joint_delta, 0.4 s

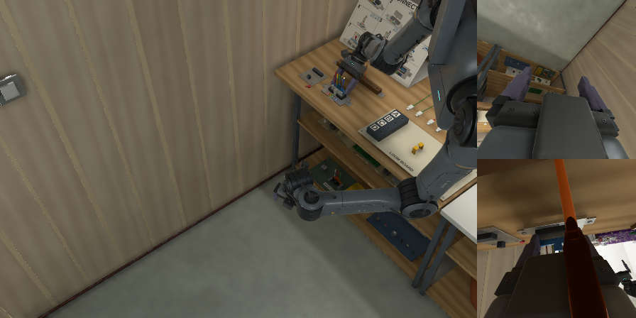R joints 22 12 103 54 -11 -92 52, 276 -574 37, 46 42 -78, -68 74 0, 68. L joints 6 -8 7 85 -69 -81 128, 446 103 135, 10 -28 -95, 90 -39 21, 94. Torso joints 618. Base. Camera 423 1053 1496, 12 -63 -76, -99 -12 -6

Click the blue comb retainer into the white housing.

R501498498507500496501490 L500500500500500500500500 B500500500
